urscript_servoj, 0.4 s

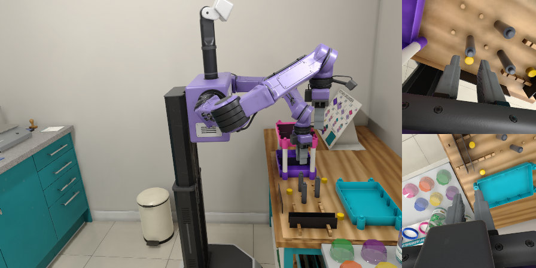R joints 124 73 80 106 -20 -140 -80, 440 -361 1216, 0 0 -100, 19 98 0, 18. L joints 89 -4 81 79 -59 -97 -53, 425 -127 981, 0 1 -100, 24 -97 -1, 28. Torso joints 836. Base. Camera 232 -1342 1550, -17 93 -33, 98 15 -9
servoj([2.1605, 1.2758, 1.3977, 1.8480, -0.3480, -2.4414, -1.4045]) # right
rq_move(206) # right
servoj([1.5595, -0.0691, 1.4068, 1.3831, -1.0352, -1.6987, -0.9324]) # left
rq_move(180) # left
set_torso([0.836])
set_base([0.000, 0.000, 0.0000])

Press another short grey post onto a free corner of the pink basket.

servoj([2.1619, 1.2762, 1.3977, 1.8469, -0.3456, -2.4433, -1.4041]) # right
servoj([1.5044, -0.0907, 1.3758, 1.3527, -1.1061, -1.6433, -0.9550]) # left
set_base([0.000, 0.000, 0.0002])
